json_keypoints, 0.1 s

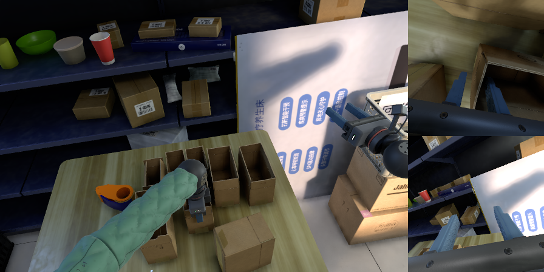R 699 254 442, 86 52 -2, 51 -85 -15, 61. L 524 660 127, 0 0 -100, 96 28 0, 33. Camera 25 492 979, 70 17 -69, 15 -99 -9
{"right": {"points": [596.5, 192.3, 444.2, 678.8, 288.6, 448.5, 719.9, 219.7, 436.0]}, "left": {"points": [524.0, 659.9, 247.2, 549.3, 667.0, 127.1, 498.4, 652.1, 127.2]}}

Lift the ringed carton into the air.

{"right": {"points": [598.0, 200.1, 421.6, 675.2, 298.5, 441.7, 720.2, 231.7, 432.0]}, "left": {"points": [523.8, 658.8, 216.2, 549.3, 666.1, 96.2, 498.4, 651.2, 96.2]}}
